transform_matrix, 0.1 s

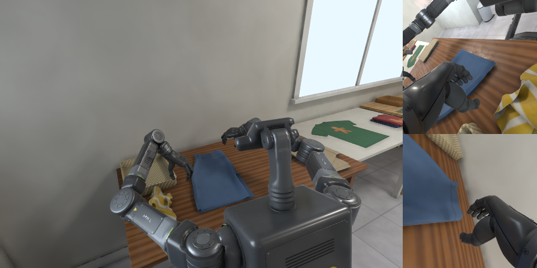R 771 -193 112, 41 -10 -91, 60 77 19, 50, tips 15 15 124, 21 80 125, 4 79 125, -12 80 122, -28 82 109. L 541 180 122, 0 0 -100, 46 89 0, 50, tips 15 -14 124, 21 -80 125, 4 -79 125, -13 -80 122, -28 -82 109. Base. Camera -243 322 701, 86 -28 -41, -33 -94 -5
right matrix: -0.681 0.605 0.413 0.771 0.628 0.772 -0.097 -0.193 -0.378 0.193 -0.905 0.112; gripper: 0.050; thumb: 0.015 0.015 0.124; index: 0.021 0.080 0.125; middle: 0.004 0.079 0.125; ring: -0.012 0.080 0.122; little: -0.028 0.082 0.109
left matrix: -0.885 0.465 -0.001 0.541 0.465 0.885 -0.002 0.180 0.000 -0.002 -1.000 0.122; gripper: 0.050; thumb: 0.015 -0.014 0.124; index: 0.021 -0.080 0.125; middle: 0.004 -0.079 0.125; ring: -0.013 -0.080 0.122; little: -0.028 -0.082 0.109
base: 0.000 0.000 0.000

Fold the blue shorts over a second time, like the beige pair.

right matrix: -0.681 0.605 0.413 0.767 0.628 0.772 -0.097 -0.192 -0.378 0.193 -0.905 0.112; gripper: 0.054; thumb: 0.015 0.012 0.124; index: 0.021 0.082 0.125; middle: 0.004 0.082 0.125; ring: -0.012 0.083 0.122; little: -0.028 0.085 0.109
left matrix: -0.893 0.449 -0.002 0.541 0.449 0.893 -0.002 0.178 0.001 -0.003 -1.000 0.122; gripper: 0.055; thumb: 0.015 -0.011 0.124; index: 0.021 -0.083 0.125; middle: 0.004 -0.082 0.125; ring: -0.013 -0.083 0.122; little: -0.028 -0.085 0.109
